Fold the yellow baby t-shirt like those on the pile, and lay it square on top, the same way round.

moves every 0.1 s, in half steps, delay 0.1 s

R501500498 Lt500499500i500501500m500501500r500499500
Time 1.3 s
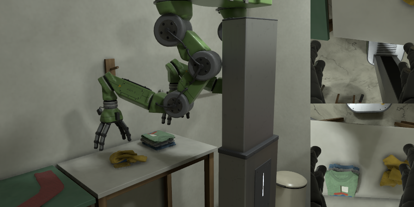C511 R521586602500600500430500429126t518426647i518574647m482574647r482426647e592546582 L449594544500600500570500571126t518574647i518426647m482426647r482574647e518549513

L503502509500502500500t500494500i500506500m500506500r500494500
L508506527500504500500t500488500i500512500m500512500r500488500
L512510551500506500500t500489500i500512500m500512500r500488500
R502498501 L516516570500508500500t500491500i500511500m500511500r500489500
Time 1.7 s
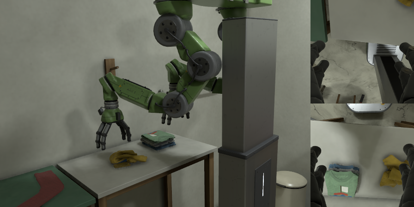C511 R521586602500600500430500429126t518426647i518574647m482574647r482426647e592546582 L450595547500600500572500570113t518565647i518435647m482435647r482565647e517549513

L519520583500510500500t500494500i500511500m500511500r500489500
L518520584502510501500t500495500i500511500m500511500r500489500
L519520587503510499500t500495500i500511500m500511500r500489500
L517520586503510499500t500493500i500511500m500511500r500489500
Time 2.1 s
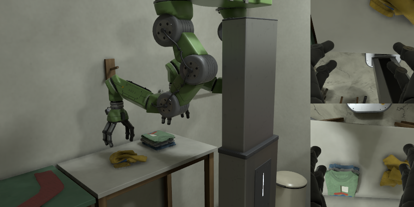C511 R521586602500600500430500429126t518426647i518574647m482574647r482426647e592545582 L454599565500600499576501564091t518556647i518449647m482449647r482551647e513549516

L518520584502510501500t500492500i500511500m500511500r500489500
L518518584502510501500t500491500i500512500m500512500r500488500e473508540
Re500500500 L520518585503510499500t500491500i500512500m500512500r500489500e475508545
L518518584503510499500t500491500i500505500m500505500r500495500
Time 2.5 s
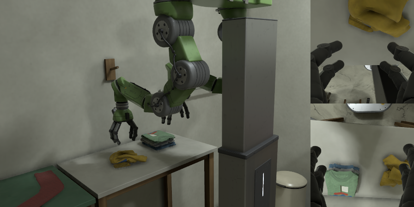C511 R521586602500600500430500429126t518426647i518574647m482574647r482426647e592546582 L457604583500600499581501559068t518546647i518462647m482462647r482538647e507550523

L518518584503510499500t500492500i500504500m500504500r500495500
L518520584502510501500t500490500
L517520576502508501500t500492499i500515497m500515497r500485497
L516522563503506499500t500498500i500501500m500501500r500499500
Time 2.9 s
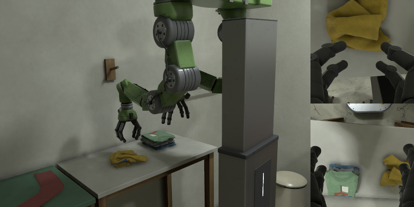C511 R521586602500600500430500429126t518426647i518574647m482574647r482426647e592545582 L461608601500600499585501552051t518535647i518468647m482468647r482532647e502550535

L513526545503504499500t500494499i500505499m500505499r500495499
L508532527t500499500i500494501m500494501r500506501
L506530516
L505522511
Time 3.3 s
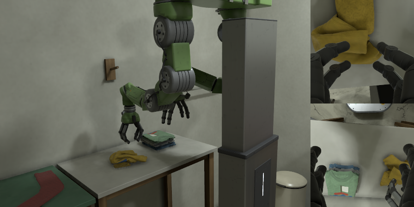C511 R521586602500600500430500429126t518426647i518574647m482574647r482426647e592545582 L463615610500600500586500551043t518530646i518471646m482471646r482528646e500550542

L504512505
R501500498
hold
hold
hold
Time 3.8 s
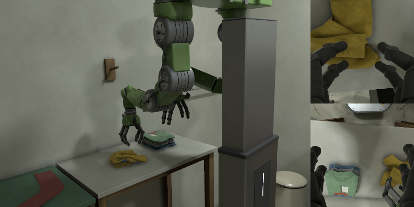C511 R521586602500600500430500429126t518426647i518574647m482574647r482426647e592546582 L464617612500600500586500551046t518531646i518469647m482469647r482531647e499551543

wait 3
L502498497
hold
hold
L501500498499500502500
L503504499496500507500
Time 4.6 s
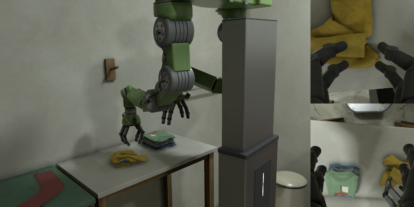C511 R521586602500600500430500429126t518426647i518574647m482574647r482426647e592546582 L464617611500600500586500551046t518531646i518469647m482469647r482531647e500551543

L503508499492500512500
L503512499488500518500
L503516502485500526500
L504520501483500529500
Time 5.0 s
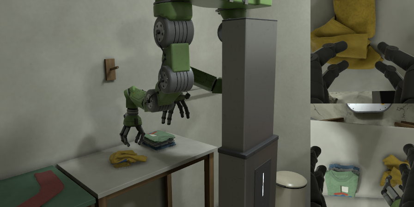C511 R521586602500600500430500429126t518426647i518574647m482574647r482426647e592546582 L464619611492600495586510550047t518531646i518468647m482468647r482531647e501551545

L504520501483500529500
L504520501484500528500
L504520501484502528500
L503520499487502523500
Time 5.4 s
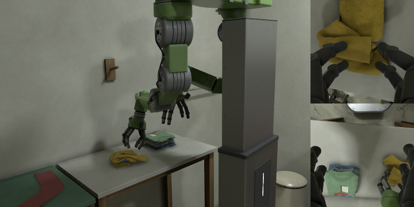C511 R521586602500600500430500429126t518426647i518574647m482574647r482426647e592545582 L464623612474595484582531548047t518531646i518468647m482468647r482531647e504551550

L501518498492500516500
L499516497496500509500
L499514497
L498512496
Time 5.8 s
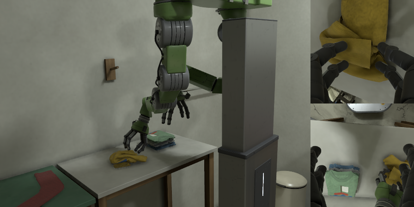C511 R521586602500600500430500429126t518426647i518574647m482574647r482426647e592545582 L464627612460588476576547544047t518531646i518468647m482468647r482531647e506551554

L493508493
L489504491
L489500491
L489500491
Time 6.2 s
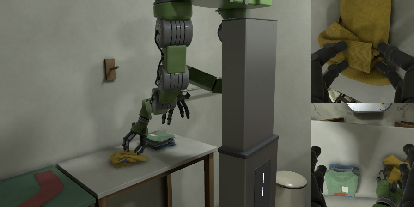C511 R521586602500600500430500429126t518426647i518574647m482574647r482426647e592546582 L462629611460588476576547544047t518531646i518468647m482468647r482531647e505551554

L487500491
L488500492
L493498493
hold
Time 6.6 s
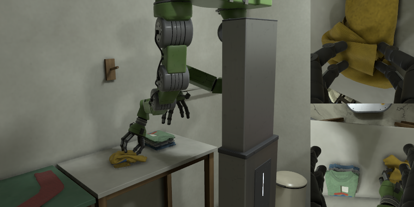C511 R521586602500600500430500429126t518426647i518574647m482574647r482426647e592546582 L460629609460588476577547544047t518531646i518468647m482468647r482531647e504552553

hold
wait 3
Lt500495500i500505500m500505500r500495500
L501500498
Lt500495500i500505500m500505500r500495500
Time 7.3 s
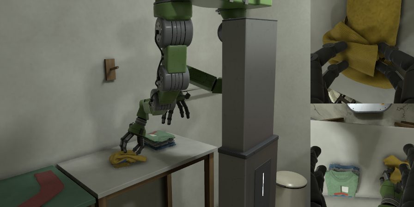C511 R521586602500600500430500429126t518426647i518574647m482574647r482426647e592546582 L459629609460588476577547544045t518530646i518469647m482469647r482531647e504552552

Lt500495500i500505500m500505500r500495500
Lt500495500i500505500m500505500r500495500
Lt500495500i500505500m500505500r500495500
Lt500495500i500505500m500505500r500495500
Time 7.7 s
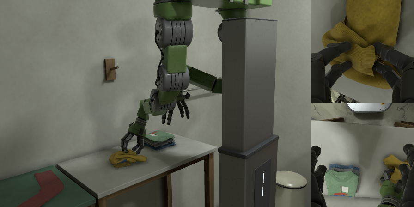C511 R521586602500600500430500429126t518426647i518574647m482574647r482426647e592546582 L459629609460588476576547544031t518523646i518476647m482476647r482524647e504552553

Lt500495500i500505500m500505500r500495500
Lt500495500i500505500m500505500r500495500
Lt500495500i500505500m500505500r500495500
Lt500495500i500505500m500505500r500495500
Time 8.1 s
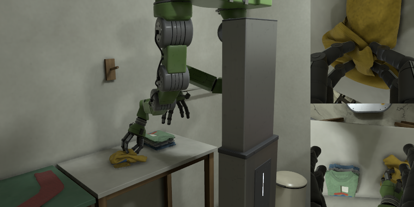C511 R521586602500600500430500429126t518426647i518574647m482574647r482426647e592546582 L459629609460588476576547544020t518517646i518481647m482481647r482519647e504552553

Lt500495500i500505500m500505500r500495500
Lt500495500i500505500m500505500r500495500
Lt500495500i500505500m500506500r500495500
Lt500495500i500505500m500506500r500495500
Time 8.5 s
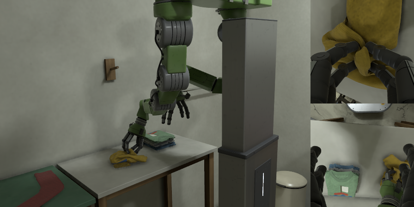C511 R521586602500600500430500429126t518426647i518574647m482574647r482426647e592546582 L459629609460588476576547544008t518511647i518487647m482486647r482513647e504552553

Lt500495500i500505500m500506500r500494500
Lt500495500i500506500m500506500r500494500
Lt500494499i500507499m500507499r500494499
Lt500493499i500508499m500508499r500493499
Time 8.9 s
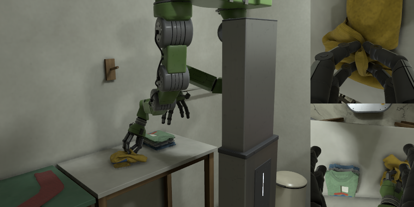C511 R521586602500600500430500429126t518426647i518574647m482574647r482426647e592546582 L459629609460588476576547544001t518507648i518490648m482491648r482508648e504552553

Lt500497498i500504498m500509498r500492498
Lt500485492i500522489m500522489r500479489
Lt500473484i500538476m500537475r500463476
Lt500465476i500547463m500547461r500453462
Lm500547462
L501500498
Lr500454463
L501500498
L501500498
L502502497i500547464
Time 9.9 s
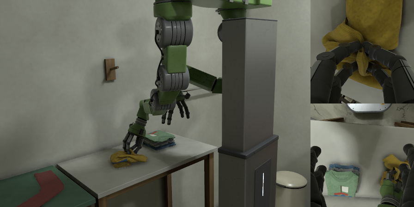C511 R521586602500600500430500429126t518426647i518574647m482574647r482426647e592546582 L459630609460588476576547544000t518506647i518491648m482492648r482508648e504552553

hold
hold
L501500498
hold
L503502499
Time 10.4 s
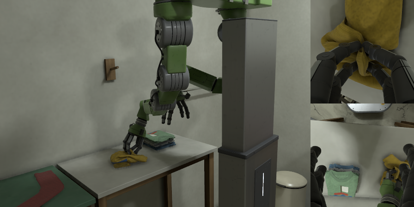C511 R521586602500600500430500429126t518426647i518574647m482574647r482426647e592545582 L460630609460588476576547544000t518506647i518491648m482492648r482508648e504552552

hold
L502500497
L502500497
hold
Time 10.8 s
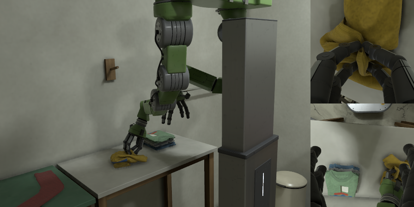C511 R521586602500600500430500429126t518426647i518574647m482574647r482426647e592546582 L460631609460588476576547544000t518506647i518491648m482492648r482508648e504552553

L501500498
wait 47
L499494497501500498500
L499486497503498495500
L498480496506498492500
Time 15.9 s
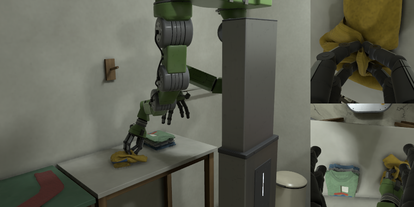C511 R521586602500600500430500429126t518426647i518574647m482574647r482426647e592546582 L460630609460588476577547544000t518506647i518491648m482492648r482508648e504552552

L497474493507498490500
L497472493507498490500
L496470495507498490500
L493470493508498488500
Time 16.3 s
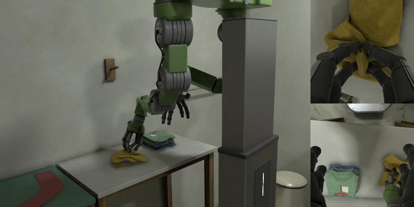C511 R521586602500600500430500429126t518426647i518574647m482574647r482426647e592546582 L460626608465592479579540547000t518506648i518491648m482492648r482508648e504552549

L491468489510498485500
L487468484511496483500
L484466480512496482500
L483466479513494480500
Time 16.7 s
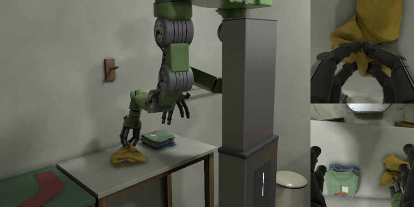C511 R521586602500600500430500429126t518426647i518574647m482574647r482426647e592546582 L458619606476596486581528551000t518506648i518491648m482493648r482508648e502551544

L481466478512494479500
L481466478512496479500
L482468481512496482500m500546463
L487474484510496485500
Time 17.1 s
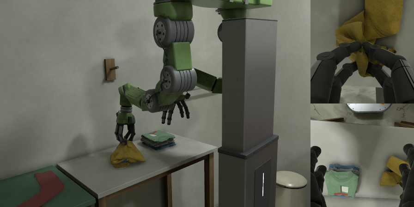C511 R521586602500600500430500429126t518426647i518574647m482574647r482426647e592546582 L454612602491599495582510556000t518506648i518491648m482493648r482508648e499550539

L492480487507498490500
L496488492503498495500
hold
hold
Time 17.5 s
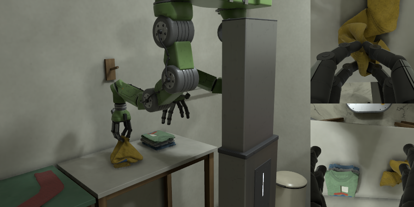C511 R521586602500600500430500429126t518426647i518574647m482574647r482426647e592546582 L452608600499600500582501558000t518506648i518491648m482493648r482508648e498549537

L503500499498500499500
hold
hold
hold
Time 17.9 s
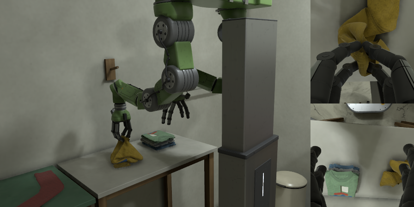C511 R521586602500600500430500429126t518426647i518574647m482574647r482426647e592546582 L452608600500600500582500558000t519506648i518491648m482493648r482508648e498548538

hold
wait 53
L493496493504500498500
L483492486506500494500
L473486479506500492500
